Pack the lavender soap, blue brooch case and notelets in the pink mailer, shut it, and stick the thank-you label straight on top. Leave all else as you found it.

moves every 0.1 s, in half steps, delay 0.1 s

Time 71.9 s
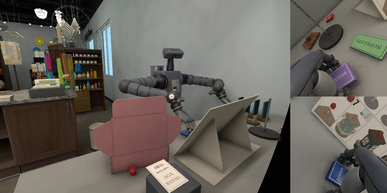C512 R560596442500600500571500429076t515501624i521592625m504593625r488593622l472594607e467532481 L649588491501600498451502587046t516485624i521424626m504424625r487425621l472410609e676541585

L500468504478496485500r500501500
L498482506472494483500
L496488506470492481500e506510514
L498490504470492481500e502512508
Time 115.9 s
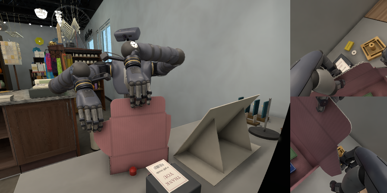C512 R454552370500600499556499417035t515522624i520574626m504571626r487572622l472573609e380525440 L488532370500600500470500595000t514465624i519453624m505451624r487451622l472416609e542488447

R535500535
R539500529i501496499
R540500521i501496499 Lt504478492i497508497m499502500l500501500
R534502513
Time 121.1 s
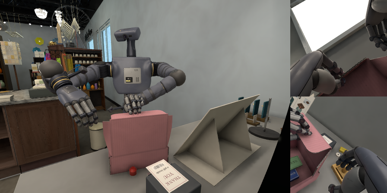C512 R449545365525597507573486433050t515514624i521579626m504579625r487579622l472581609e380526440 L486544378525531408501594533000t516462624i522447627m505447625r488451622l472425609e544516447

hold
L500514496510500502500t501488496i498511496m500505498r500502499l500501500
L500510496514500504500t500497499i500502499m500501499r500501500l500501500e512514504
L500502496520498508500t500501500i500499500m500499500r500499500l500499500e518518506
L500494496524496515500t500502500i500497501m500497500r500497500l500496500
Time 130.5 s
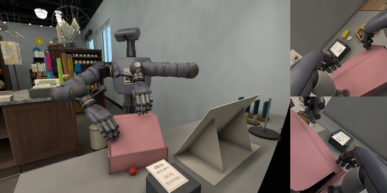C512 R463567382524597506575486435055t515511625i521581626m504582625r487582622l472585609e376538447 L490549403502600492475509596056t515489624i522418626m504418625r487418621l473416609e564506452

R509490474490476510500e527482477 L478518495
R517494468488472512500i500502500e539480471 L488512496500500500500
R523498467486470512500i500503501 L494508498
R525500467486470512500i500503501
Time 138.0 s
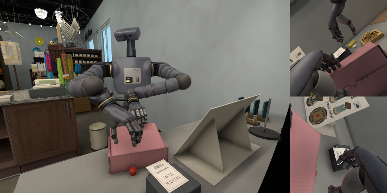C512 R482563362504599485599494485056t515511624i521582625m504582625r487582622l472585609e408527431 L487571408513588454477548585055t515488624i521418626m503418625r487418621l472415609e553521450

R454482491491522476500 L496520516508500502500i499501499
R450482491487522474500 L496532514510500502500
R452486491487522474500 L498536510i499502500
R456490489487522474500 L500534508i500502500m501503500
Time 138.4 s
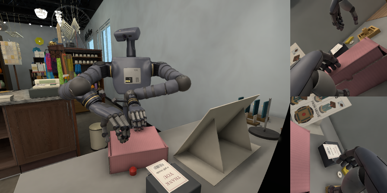C512 R472559359517595475593476471056t515511624i521582625m504582625r487582622l472585609e395532436 L486576410512590458476543587057t515488624i520418625m504416625r487418621l472415609e553524450

R460492491489520476500 L500530506e498512502
R464492493491516478500 L498524504502500500500m500504499e496506500
R472492493492512484500 L498518502i500500501m500505499
R482496496496508490500 L500514502i500499500
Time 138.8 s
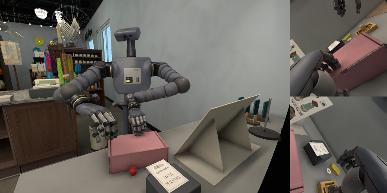C512 R464557357530589464582457462056t515511624i521582625m504582625r487582622l472585609e384539443 L486582411512590459476543587056t515488624i520419625m504416625r487418621l472415609e552527451

R494500498498504494500 L502504500i501499500m500505500
L502496502
R500500498 L500480502m500506500
L500462502
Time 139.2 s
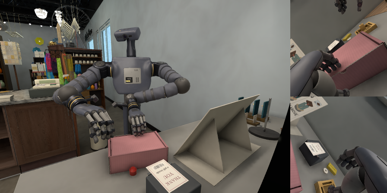C512 R463557356532587462579453460056t515511624i521582625m504582625r487582622l472585609e382540445 L486582412512591459476542587055t515488624i521418625m504419625r487418621l472415609e552527451

L502448502504502502500m500499500e514468496
L506446502510506500500m500497500e524462499
L514454496516510500500m500496500e530458503
L520466490522512501500m500498500e544464509
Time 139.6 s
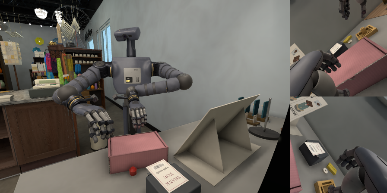C512 R463557356532587462579453460056t515511624i521582625m504582625r487582622l472585609e382540445 L487571412510593464479538590055t515488624i521418625m504419625r487418621l472415609e555522450

L522476487528514501500e546468513
L524484485530516501500e544468515
R502500502 L526488485532518501500
R506500502500502502500 L526488485532518501500
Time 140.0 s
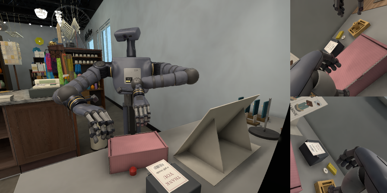C512 R463557356532587462579454460056t515511624i521582625m504582625r487582622l472585609e382540445 L492567410507598483490517598055t515488624i521418625m504418625r487418621l472415609e565514453

R518502500504508504500 L526490483532518501500
R534506501510512506500 L528490483530520499500
R552510503512516508500 L530492483526522499500
R568516506510522506500 L534494483524524499500
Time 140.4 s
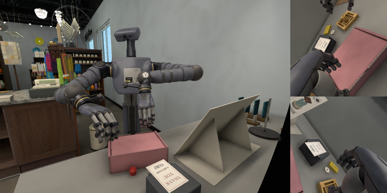C512 R468558356526590465578459453056t515511624i521582625m504582625r487582622l472585609e384539443 L498564407507600506505493600055t515488624i521418625m504418625r487418621l472415609e572509456

R580518506506526498500 L538494481520528498500
R584526506502528490500 L543494479516532496500
R580530508496526484500 L543496479512534496500
R572530508489522478500 L542496481512534496500
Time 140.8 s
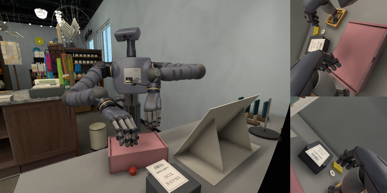C512 R486563358523590464566458437056t515511624i521582625m504582625r487582622l472585609e396543440 L507563403512597519526479594055t515488624i521418625m504418625r487418621l472415609e576507459

R560530507483518476500e532540519 L542498483508534498500e516494512
R550528507481516476500e553570545 L542500483502532502500
R540524507481512476500e569588562 L540502483496530506500
R534526507482512480500e561572559 L540504487492530512500
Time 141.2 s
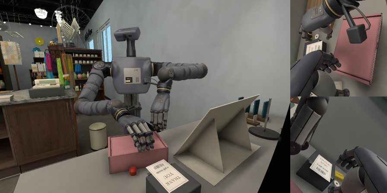C512 R499569359533580450548440436056t515511624i521582625m504582625r487582622l472585609e408556446 L516563399516597519549475584055t515488624i521418625m504418625r487418621l472415609e580507462

R524516503484508486500 L538506489488528516500
R514512502490504492500 L538506487486528518500
R506506500494504496500 L534506489486526516500
R502502500 L530506491486522514500
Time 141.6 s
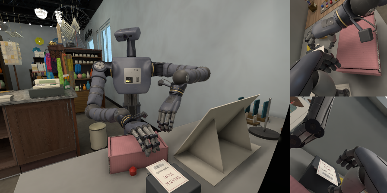C512 R504571359538571441538430440056t515511624i521582625m504582625r487582622l472585609e418568456 L524564396507599507568489572055t515488624i521418625m504418625r487418621l472415609e588512469

L522504493490516512500
L514504496494510508500
L506502498
L502500500500502502500
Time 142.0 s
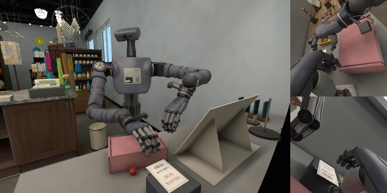C512 R504572359537571440538429440056t515511624i521582625m504582625r487582622l472585609e420569457 L529565394500600500576500565055t515488624i521418625m504418625r487418621l472415609e592516473

hold
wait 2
L498500500
hold
R498498502 L498500500
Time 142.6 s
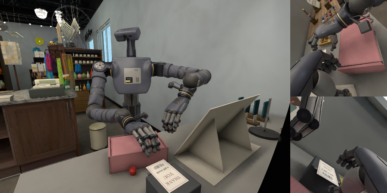C512 R504572359537571440538429440056t515511624i521582625m504582625r487582622l472585609e420569457 L528565394500600500576500565055t515488624i521418625m504418625r487418621l472415609e592516474

L498500500
hold
hold
R502504498t500502500i500498500m500499500r500498500l500497500
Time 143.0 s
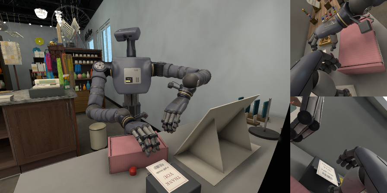C512 R504571359537571440538429440056t515511624i521582625m504582625r487582622l472585609e419569457 L528565394500600500576500565055t515488624i521418625m504418625r487418621l472415609e592516473

R502508496t500505500i500495500m500495500r500495500l500494500
R504512494l500494500
R506518492t500505500i500495500m500495500r500495500l500494500
R508520488t500504500i500495500m500496500r500495500l500494500
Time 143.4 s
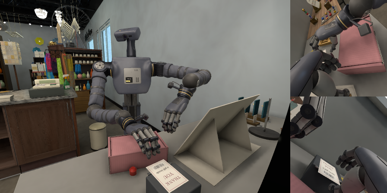C512 R505574358537571440538429440047t515516624i521578625m504578625r487578622l472579609e421569457 L528565394500600500576500565055t515488624i521418625m504418625r487418621l472415609e592516473

R508522484t500504500m500496500r500495500l500494500
R512518480i500496500m500496500r500495500l500494500
R512514480t500503500i500496500m500496500r500495500l500494500
R510508482t500503500i500496500m500496500r500495500l500495500
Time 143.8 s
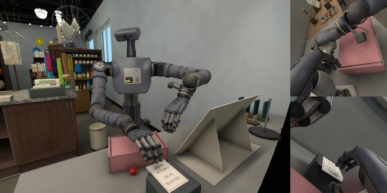C512 R507578354537571440538429440038t515520624i521573625m504573625r487572622l472571609e425568456 L528565394500600500576500565055t515488624i521418625m504418625r487418621l472415609e592516473

R510504486t500503500i500496500m500496500r500495500l500495500
R506500490t500503500i500496500m500496500r500495500l500495500
R502500496t500504500i500496500m500496500r500495500l500495500
Ri500496500m500496500r500495500l500495500
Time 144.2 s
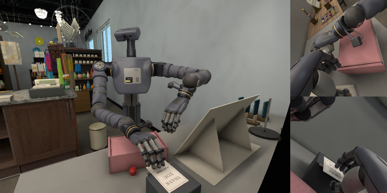C512 R509579351537571440538429440029t515523624i521567625m504568625r487565622l472565609e428566454 L528565394500600500576500565055t515488624i521418625m504418625r487418621l472415609e592516473

Rt500504500i500496500m500496500r500495500l500495500
Rt500504500i500496500m500496500r500495500l500495500
R500498500t500504500i500496500m500496500r500495500l500495500
R500496500t500504500i500496500m500496500r500494500l500495500
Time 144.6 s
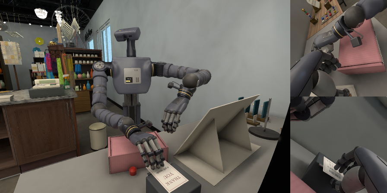C512 R509579351537571440538429440020t515528624i521562625m504563625r487559622l472558609e429566454 L528565394500600500576500565055t515488624i521418625m504418625r487418621l472415609e592516473

R500494500t500504500i500496500m500496500r500494500l500495500
R500492500t500504500i500496500m500496500r500495500
R500490500t500504500i500496500m500496500
R500492500t500504500i500496500m500496500
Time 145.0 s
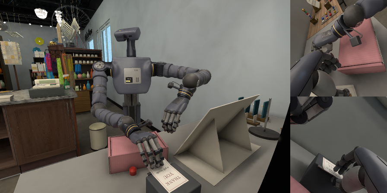C512 R509578351537571440538429440010t515532624i521558625m504558625r487552622l472553609e428565454 L528565394500600500576500565055t515488624i521418625m504418625r487418621l472415609e592516473

R500494502t500504500i500496500m500496500
Rt500504500i500495500m500496500
R500498500t500504500i500496500m500496500
R500494500t500504500
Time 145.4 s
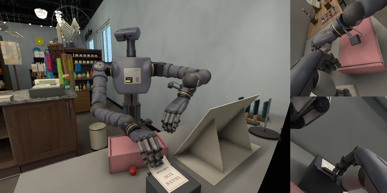C512 R509577352537571440537429440001t515537624i521553626m504553625r487551622l472553609e428565454 L528565394500600500576500565055t515488624i521418625m504418625r487418621l472415609e592516473

R500486498t500505500i500499500
R500476498t500506500m499500500
R500464500t500508497i500495498m500497498r500495500l500496500
R498452502t501514494i499490496m500494497
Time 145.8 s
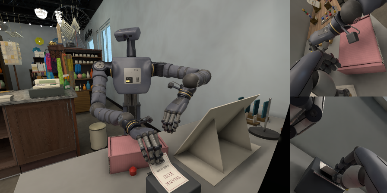C512 R509573351537571440538429440000t515539625i521553626m504553626r487551622l472553609e427564453 L528565394500600500576500565055t515488624i521418625m504418625r487418621l472415609e592516473

R496440504t502520491i499487494m501492496
R494436512m501494497
R492438520500502500500
R481448536500508500500m500494497e482510508
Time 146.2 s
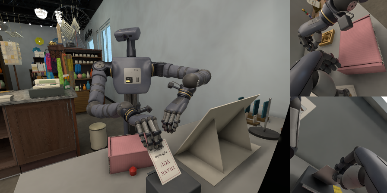C512 R508560353537571440537429440000t515541624i522551625m505551625r487547622l472549609e424561450 L528565394500600500576500565055t515488624i521418625m504418625r487418621l472415609e592516473

R473462555500512500500i498488495e481528526
R462480573500516500500e473536537
R456492585500520500500e455532535
R454498593500522500500e453530537
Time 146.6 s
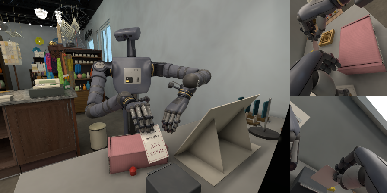C512 R501553366531571436531429436000t515541624i521551625m504551625r487547622l472549609e419566454 L528565394500600500576500565055t515488624i521418625m504418625r487418621l472415609e592516473

R454500593500522500500e471536547
R460500583500518500500e485536552
R466502571502516500500e493530546
R475502551502512500500
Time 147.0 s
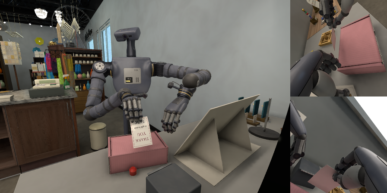C512 R491552385521570432521429433000t515541624i521551625m504551625r487546622l472549609e412574464 L528565394500600500576500565055t515488624i521418625m504418625r487418621l472415609e592516473

R485502532500508502500
R494502514
hold
hold
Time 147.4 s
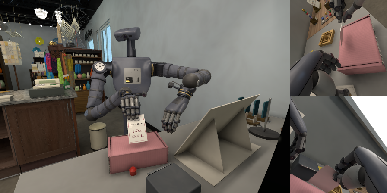C512 R488552391518571431518429432000t515541624i521551625m504551625r487546622l472549609e411577469 L528565394500600500576500565055t515488624i521418625m504418625r487418621l472415609e592516473

R500502498 L490504496t500496500i500504500m500504500r500504500l500505500
R500506496500498502500 L478508487t500488500i500512500m500512500r500512500l500512500
R498512496500498504500 L467514477t500488500i500512500m500512500l500512500
R498520498498498504500 L459518473500502500500t500495500i499502500m500501500r500505500l500504500
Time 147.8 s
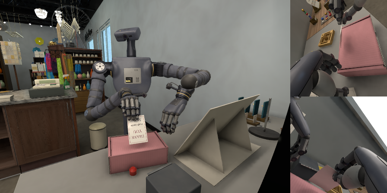C512 R489553391517571432519429432000t515541624i521551625m504551625r487546622l472549609e411577469 L525566392500600500576500565041t515481624i521426625m504426625r487425622l472424609e590517472

R500528502 L459518473i500502500m500502500r500502500l500502500
R498532506 L465512477t500499500i500501500r500502500
R498534512 L478506487t500490498i500507499m500505499
R496534518 L490504496t500498500i500501500m500501500
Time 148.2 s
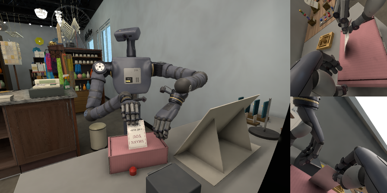C512 R488559391517570431520429433000t515540624i521551625m504551625r487546622l472549609e409578472 L517570386500600500577500564033t515478624i521429625m504429625r487430622l472428609e583519465

R496534520 L492502498t500491498i500504499m500502499
R496532520e485506522 L484502496t500503501i500498501m500499501e490494492
R496530518 L468502491t500497500i500502500m500501500e480494484
R496528516 L450502489t500505501i500498501m500500501e469498475
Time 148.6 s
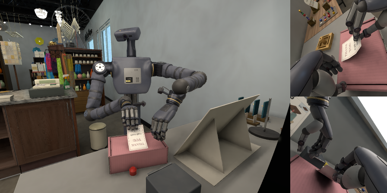C512 R487567396517570431521429433000t515541624i521551625m504551625r487546622l472549609e406580478 L514570385500600500577500564026t515472624i521432625m504430625r487431622l472428609e581519463

R496526514 L436506487i500499500e459502471
R496520512 L430508482e451504469
R496516510 L432510484e451504471
R498512508 L440514487
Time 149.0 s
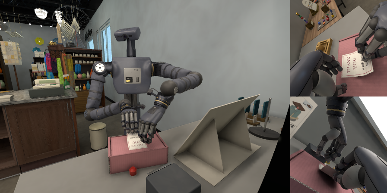C512 R486572399517570431521429433000t515541624i521551625m504551625r487546622l472549609e404582482 L499572382500600501577500564030t515476624i521431625m504431626r487431622l472428609e572519457

R500506504 L456518491
R500504502 L470524497
L486524500
R500500502 L496520500
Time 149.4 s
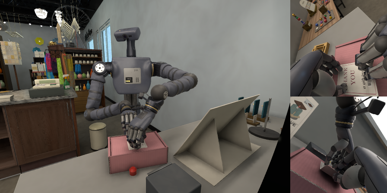C512 R486574399517570431520429432000t515541624i521551625m504551625r487546622l472549609e404582484 L491576381500600500577500564030t515476624i521431625m504431626r487430622l472428609e564521453

L500516502
L502516502
hold
Lm500498501
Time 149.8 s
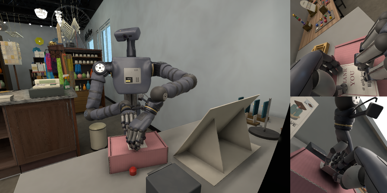C512 R486574400517570431520429433000t515541624i521551625m504551625r487546622l472549609e404582484 L490577380499600499577501564029t515476624i521431625m504432625r487431622l472428609e563522453

L502516502
Lt500499501m500497501
Rt501514494i499490496m501496498 Li500499501
Rt500505499i500497499m500498500
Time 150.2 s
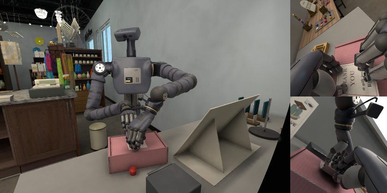C512 R486574400517570431520429433000t515541624i521551625m504551625r487546622l472549609e404582484 L490577380499600500577501564029t515476624i521431625m504432625r487431622l472428609e563522453

Rt500499500i500501500m500501500r500501500l500501500 Lm500497501
Rt500498500i500502500m500502500r500503500l500503500
Rt500497499i500504500m500504499r500504500l500504500
Rt500496500i500505500m500505500r500505500l500505500 Lt500500499
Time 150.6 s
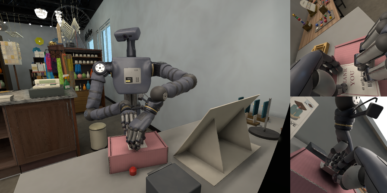C512 R486573400517570431521429433000t515539624i520553626m504553625r487548622l473551609e404582484 L490577380499600500577501564030t515475625i521431626m504431625r487431622l472428609e563522453

Rt500489500i500511500m500511500r500512500l499514500
Rt500488500r501509500l500512500
Rt500489500r501508499
Rt500492500r500506500l500504500
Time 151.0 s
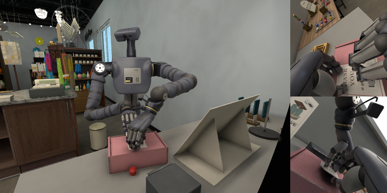C512 R486574399517570431521429433019t515529624i520563625m504563625r488559622l472564609e404582484 L490577380499600499577501564030t515476624i521432625m504431625r487431622l472428609e563522453

Rt500494500 Li500498500
R498498508 Lt499499500
R496498514t499497500 Li499497500m499497501
R493498522t500504500r500501500
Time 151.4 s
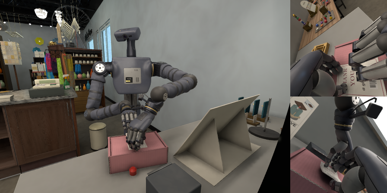C512 R486573401517570431521429433026t515523624i520564625m504564625r487564622l472566609e404582484 L490577380499600499577501564030t515476624i521431625m504431625r487431622l472428609e563522453

R491498528t500506500
R487498530t500506500 Li500498500m500498501
R483494530 Lt501496500i501502500m501500501
R473484527 Lt501492499i500504500m501502500
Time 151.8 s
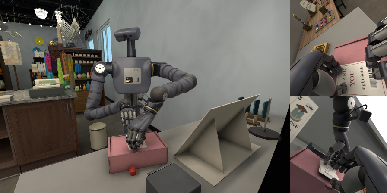C512 R484572407517570431520429433021t515529624i520564625m504564625r487565622l472566609e401583489 L490577381499600499577501564030t515475624i520431625m504430625r487431622l472428609e563522453

R463476523502500502500e464492507 L502512500t501491498i500504499
R452472513508500502500e458486493 L500504502
R444472501514500502500e456480481 L500494508t500506501i500498501m500499501
R440474483522502505500e459474463 L498484520
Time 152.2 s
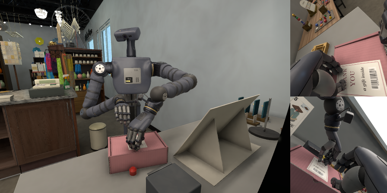C512 R474567412516573434521432430020t515529624i520564625m504564625r487565622l472566609e394582490 L490577381500600500577500564019t516467622i521434624m504432625r487431622l472428609e563522453

R435478466528502507500 L495480530
R431480462534500509500 L493494534
R425482466536500509500 L491510532
R418482478536502509500 L494520520
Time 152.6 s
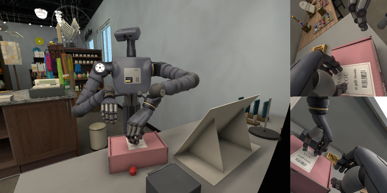C512 R459563406512587452524450416020t515529624i520564625m504564625r487565622l472566609e385574480 L489575387500600500577500564029t515475624i521431626m504430626r487431622l472428609e566520455

R416482490536502509500 L498520508
R416482506536500509500 L500514502
R414484516534502507500 L500510502
R418486516534502507500e448450493 L500500504
